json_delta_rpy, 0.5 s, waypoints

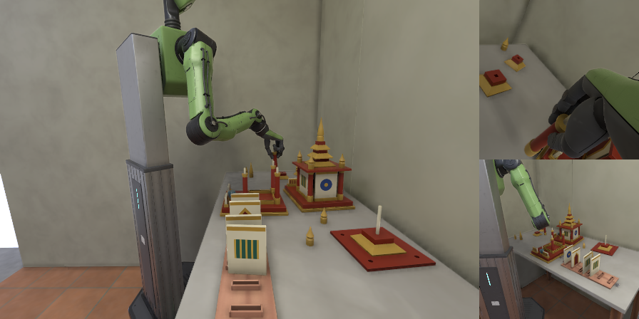R 387 -267 170, 13 -1 -99, 95 -29 12, 10, tips 15 34 124, 23 59 126, 6 59 124, -10 36 63. Base. Camera -398 -934 354, 64 75 -19, 76 -65 -3

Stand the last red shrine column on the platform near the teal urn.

{"arm": {"position": {"x": 1.6, "y": 0.1, "z": -0.2}, "rotation": {"roll": -0.1, "pitch": 0.0, "yaw": -0.1}, "grip": 0.00, "thumb": {"thumb_x": 1.9, "thumb_y": 14.0, "thumb_z": -4.3}, "index": {"index_x": -1.5, "index_y": -8.2, "index_z": -2.7}, "middle": {"middle_x": -0.3, "middle_y": -5.6, "middle_z": -2.0}, "ring": {"ring_x": 0.0, "ring_y": -0.1, "ring_z": 0.0}}, "base": {"forward": -65.2, "left": 1.3, "turn_left": -2.2}}
